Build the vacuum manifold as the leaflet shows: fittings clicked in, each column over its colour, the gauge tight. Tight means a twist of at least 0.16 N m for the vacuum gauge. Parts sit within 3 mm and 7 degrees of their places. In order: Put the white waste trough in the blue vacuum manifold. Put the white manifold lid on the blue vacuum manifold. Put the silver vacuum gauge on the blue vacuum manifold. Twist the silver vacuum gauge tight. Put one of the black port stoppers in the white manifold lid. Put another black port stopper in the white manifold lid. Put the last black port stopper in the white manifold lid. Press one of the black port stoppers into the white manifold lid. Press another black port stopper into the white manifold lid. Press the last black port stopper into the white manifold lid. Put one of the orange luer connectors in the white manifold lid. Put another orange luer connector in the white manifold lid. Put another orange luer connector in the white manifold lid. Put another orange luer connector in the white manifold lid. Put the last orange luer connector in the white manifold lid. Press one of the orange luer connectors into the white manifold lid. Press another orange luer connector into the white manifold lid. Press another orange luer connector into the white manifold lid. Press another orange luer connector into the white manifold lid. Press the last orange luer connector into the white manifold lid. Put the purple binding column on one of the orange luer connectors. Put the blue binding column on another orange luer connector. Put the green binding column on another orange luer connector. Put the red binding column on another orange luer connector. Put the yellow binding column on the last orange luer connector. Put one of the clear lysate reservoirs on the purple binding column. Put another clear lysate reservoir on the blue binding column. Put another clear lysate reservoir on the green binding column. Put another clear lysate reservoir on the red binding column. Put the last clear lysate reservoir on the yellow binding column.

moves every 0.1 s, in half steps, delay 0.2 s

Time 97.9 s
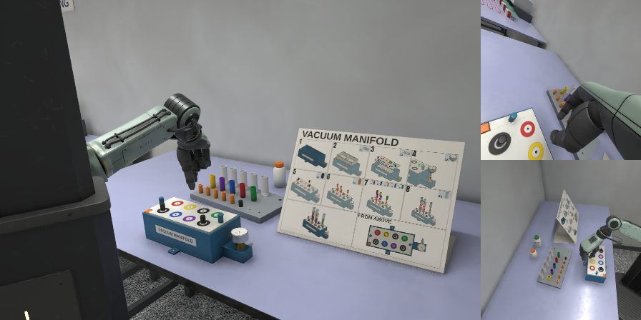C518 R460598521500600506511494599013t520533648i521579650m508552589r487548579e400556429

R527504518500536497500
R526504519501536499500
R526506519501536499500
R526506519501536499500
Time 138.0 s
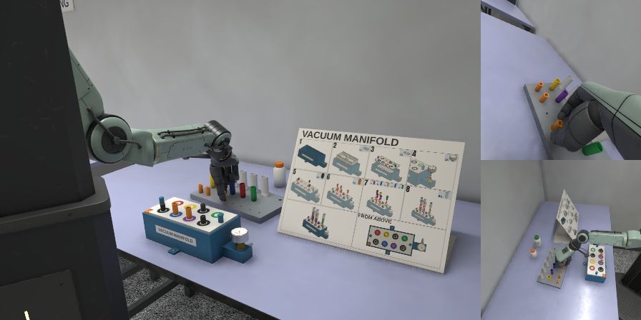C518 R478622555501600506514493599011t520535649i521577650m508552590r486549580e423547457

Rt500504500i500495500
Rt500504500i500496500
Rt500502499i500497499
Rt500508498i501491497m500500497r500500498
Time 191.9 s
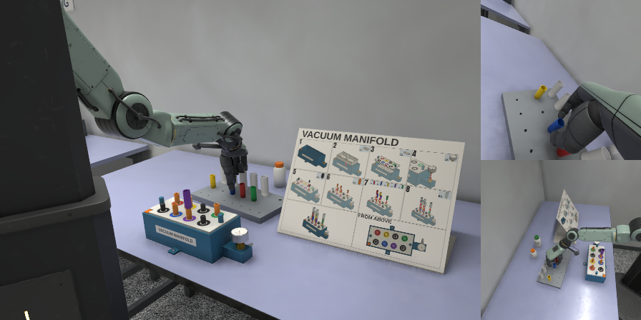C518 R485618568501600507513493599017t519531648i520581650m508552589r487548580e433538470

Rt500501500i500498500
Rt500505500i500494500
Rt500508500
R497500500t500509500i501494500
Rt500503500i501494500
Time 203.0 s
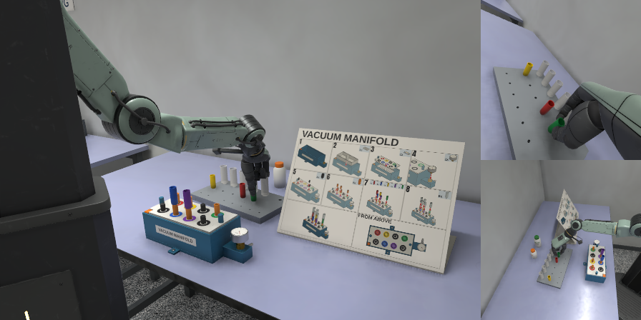C518 R502619551501600507517493598002t520540648i522572650m508552586r487548576e439539463

Rt502517495m500500496r500501497
Rm500500496r500501497
R500496500
R500480500m500501497r500501497
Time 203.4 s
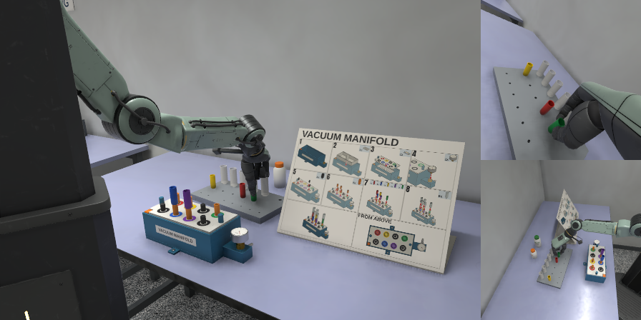C518 R502619551501600507517493598003t519540648i522571650m508552580r487549572e439539463

R500462497
R492452482500502500500
R484448468500506500500m500501499r500501498
R477450454500510500500
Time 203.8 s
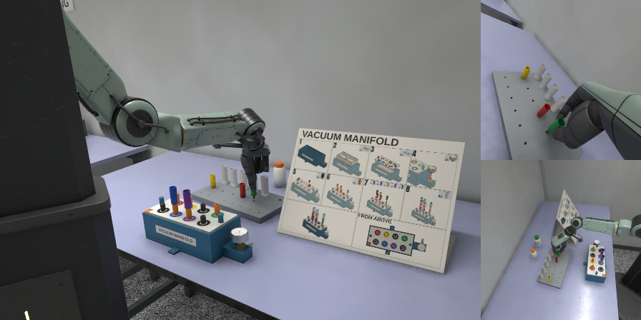C518 R502611550501600507518493598003t519540648i522571650m508553577r487550569e436542460

R473456441499512501500
R470462430499514501500
R465464420499516501500
R459464412499516501500
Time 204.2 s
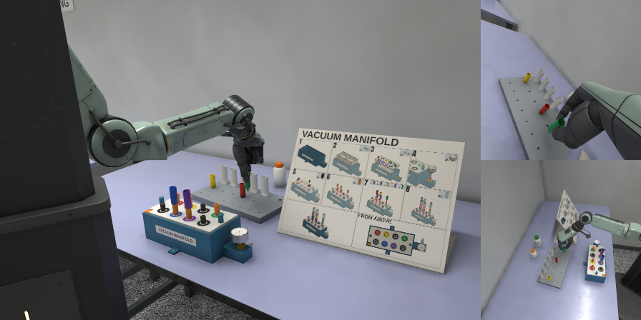C518 R496601538502600507527493596004t519540648i522571650m508554576r487551567e425549449

R458466408499518501500
R459468406499518501500
R459470409499516501500
R462474415499516501500
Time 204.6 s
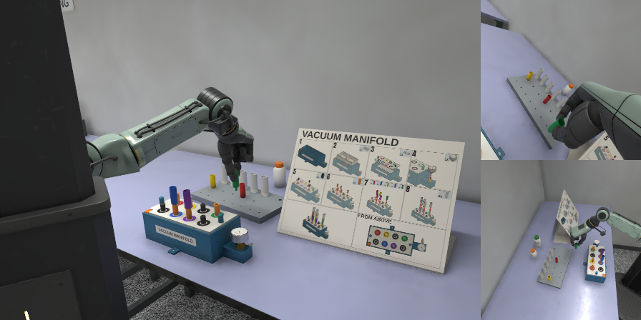C518 R488594520503600507538493592004t519540648i522571650m508554576r487551567e414554439

R467480422499514501500
R470484433499512501500
R476492447499510501500
R482500458499506501500
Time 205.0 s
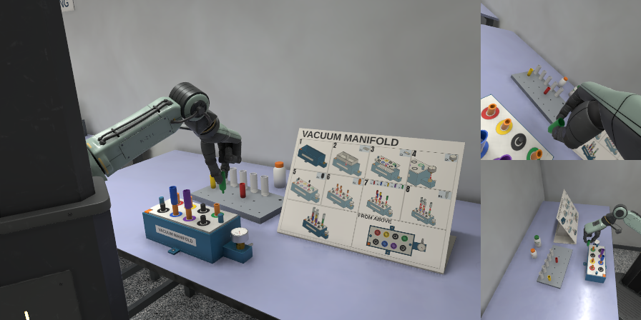C518 R480588501504600507549492587004t519540648i522571650m508554576r487551567e396556426

R491506475499504501500
R495512490t504517495r500501500
hold
R500504500
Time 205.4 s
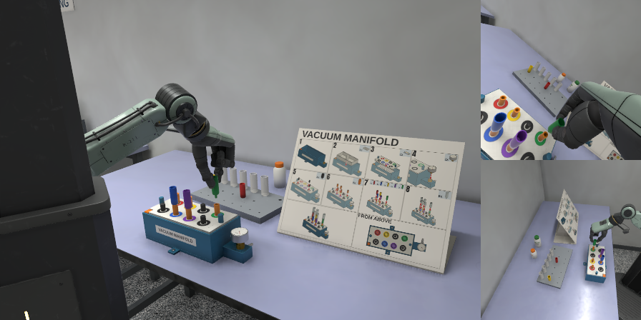C518 R477588495503600507552493585004t519540648i522571650m508554576r487551567e391556423

hold
hold
R500506497497500500500
R500512497
R500512500
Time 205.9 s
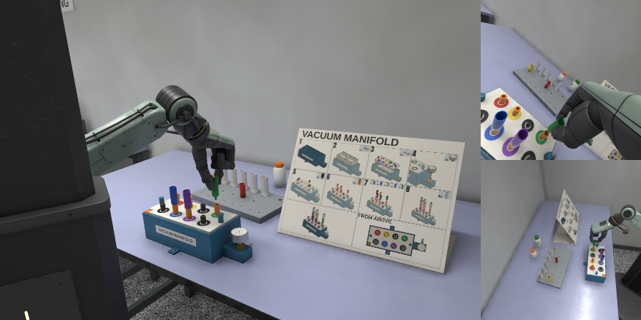C518 R477589495503600506552493585004t520540648i522571650m508554576r487552567e391556423

R500510500
R500508500
R500510500
R500510500
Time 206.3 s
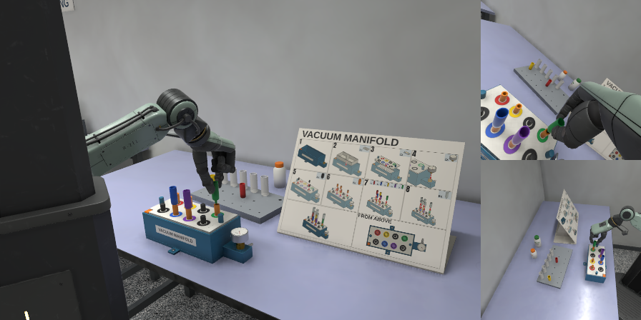C518 R477592495503600505552494585004t520540648i522571650m508554576r487552567e391556423

R500510500
R500510500
R500508500
R500504500
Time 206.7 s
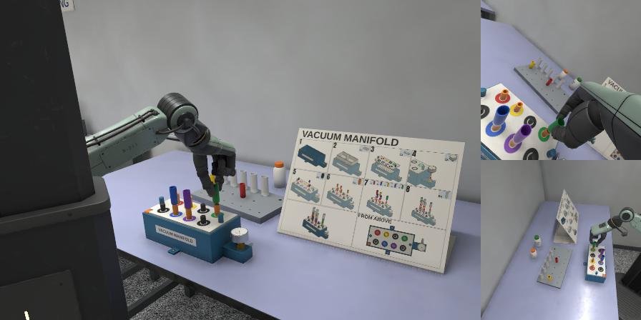C518 R477594495503600505552494585004t520540648i522571650m508554576r487552567e390556422

hold
hold
R500502500t501509498i501492498
Rt500499500i500499500
Ri500501500
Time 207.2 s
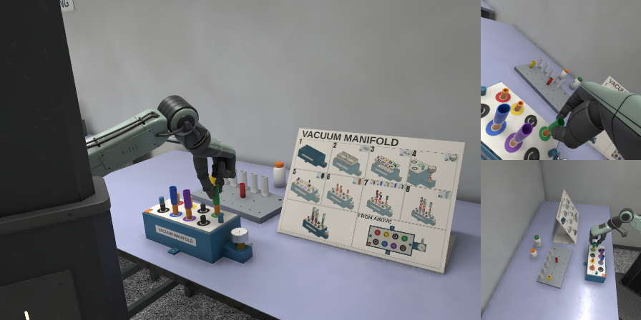C518 R477595495503600505552494585004t520540648i522571650m508554576r487552567e390556422

hold
R500500500t501500500i500501500
R500498500t500499500
R500496500t500495500i499505500m500500501r500500501
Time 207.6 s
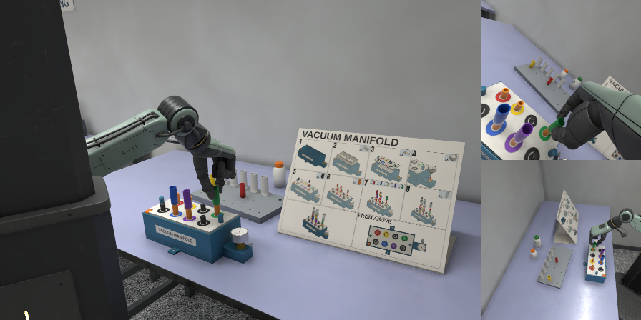C518 R477595495503600505552494585007t520538649i522574650m508554576r487552567e390556422

R500494500t499491500i498508500m500501504r500498505
R500480500t500494500m500498508r500499506
R501460501t499497500i499503500m500496507r500499506
R502438507500498500500m500499507r500499506
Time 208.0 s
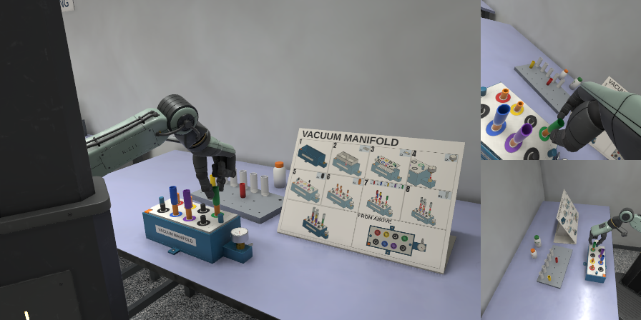C518 R477593495503600505552494585017t520531649i520581650m508554580r487551571e390556422

R503426520500496500500m499500506r500498505
R513440551500492500500m499501504r500498505
R521466580500484500500
R524492594500482500500m500501501
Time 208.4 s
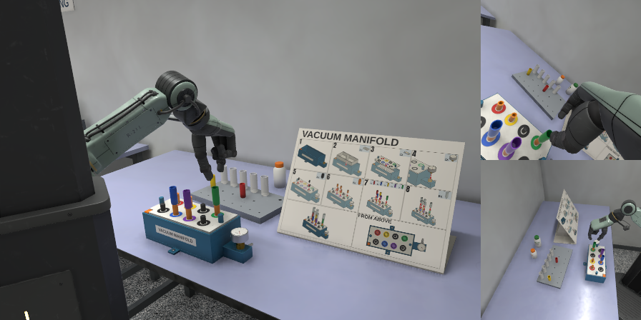C518 R479579500504600505549493587017t519530649i520582650m508552588r487549578e398556427

R525510598500482500500
R525518598500482500500
R524518597503482500500
R524518597503482500500
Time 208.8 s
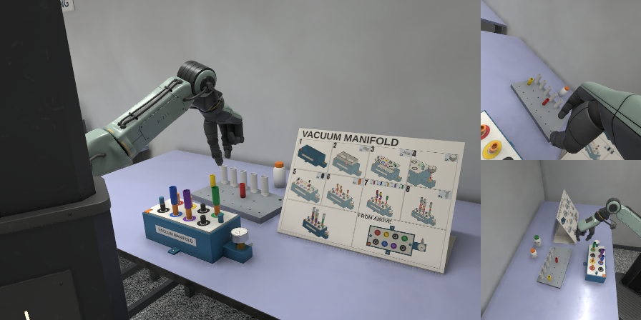C518 R484580521503600505537495593017t519531649i520582650m508553589r487548580e413554439

R526520598503482500500
R526522598503482500500
R524528594501482499500
R521542583501482499500
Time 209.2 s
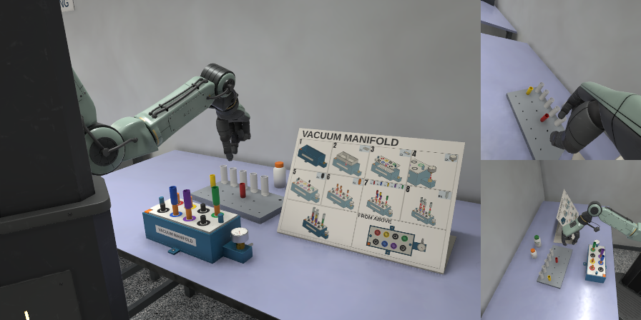C518 R489584540501600505525494597018t519531649i520582650m508553589r487548580e422550449

R517556566504484498500
R511564544504488498500
R505566524503492500500
R503558511
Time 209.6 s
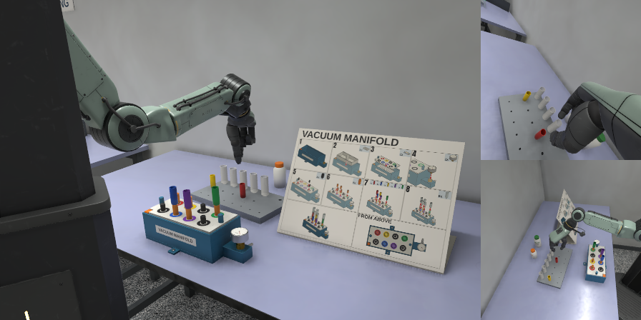C518 R493594557501600506512494599017t519531649i520582650m508553589r487548580e432543462

R503546503
R500534497
R500522497
R500512500
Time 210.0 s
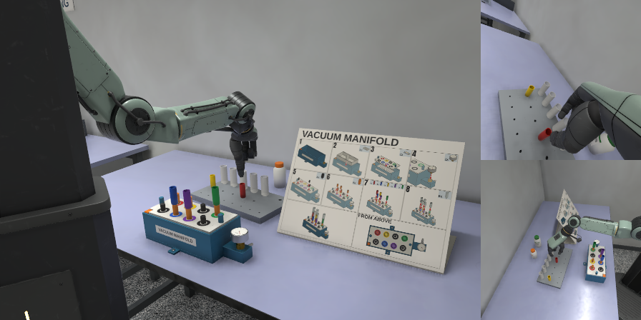C518 R494606560500600507510493599017t519531649i520582650m508553589r487548580e435540465

hold
hold
hold
R499518499
R500534497500500497500
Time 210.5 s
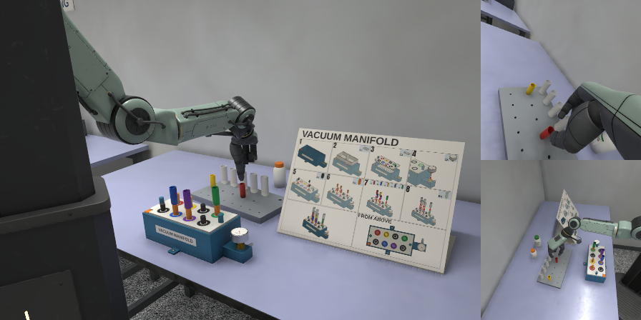C518 R494607560500600507510493599017t519531649i520582650m508553589r487548580e435540465

R501542499
R500540500
R500532500
R500520500
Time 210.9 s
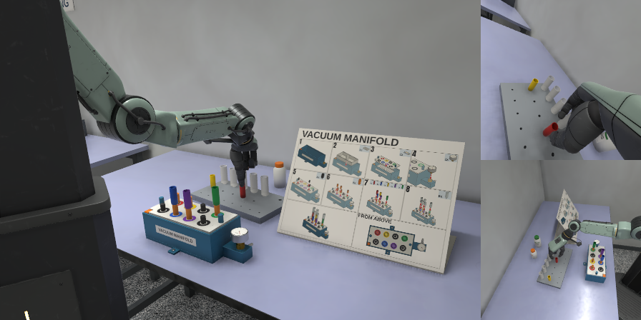C518 R494615560501600507510493599017t519531649i520582650m508553589r487548580e436539466

R500510500
hold
hold
Rt500502500i500497500
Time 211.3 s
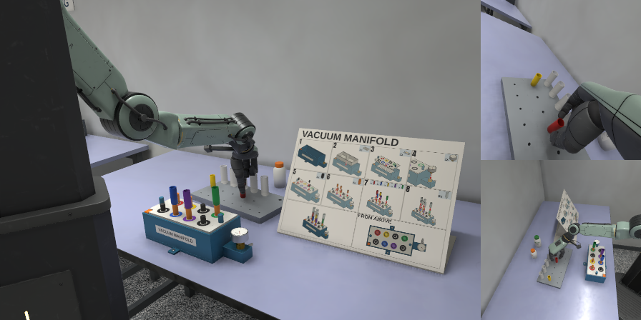C518 R494619560502600507510493599017t519531649i520582650m508553589r487548580e437538467

Rt500505500i501494500
Rt500508500i501494500
Rt500505500i501494500
Rt500504500i500494500
Rt500504500i500496500
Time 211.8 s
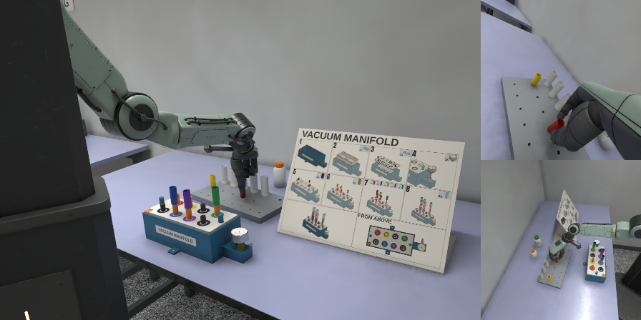C518 R494619560502600507510493599009t519537649i521576650m508553589r487548580e437538467

Rt501505499i501495499r500500499
Rt501511497i502489496m500500497r500500497
Rt502516494i503483493m500500496r500500496
Rt502516495r500500496
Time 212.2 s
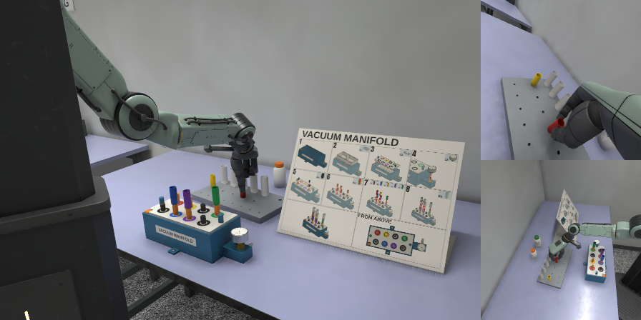C518 R494619560502600507510493599005t519539649i521573651m508553589r487548580e437538467

Rt502518494i503483494m500500496r500500496
Rm500500496r500500497
Ri502484495m500500496r500501497
R499496501m500500496r500501497
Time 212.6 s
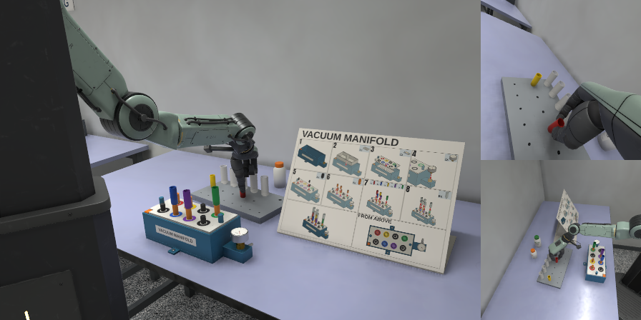C518 R494619560502600507510493599003t519540648i522571650m508553584r487548574e437538467

R499480501
R497464497t503517495i503483494m500500497r500501497
R485452486m500500497
R474446475
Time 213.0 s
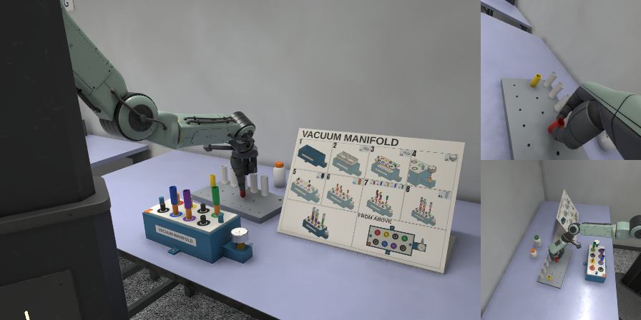C518 R494616560502600507510493599003t519540648i521571650m508553580r487549571e436540465

R462450464m500501497r500501498
R451458456
R443462449
R436464442
